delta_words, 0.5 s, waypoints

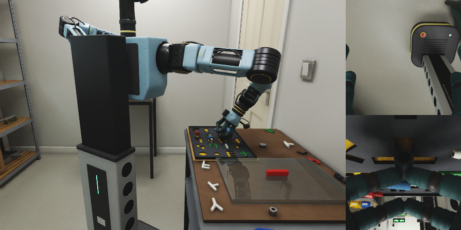R 219 385 953, -57 82 -1, 1 0 -100, 2, tips 19 -8 109, 19 10 109, -19 7 108, -19 -5 109. L -274 176 1340, 0 100 0, 86 0 -51, 112, tips 19 66 131, 19 -66 131, -19 -66 131, -19 66 131. Base. Camera 430, 0 29 96, 100 -1 0

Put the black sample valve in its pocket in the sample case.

R down 12 near 1 tipleft 2 close 2t500502498i500497498m500498498r500503498 L right 0
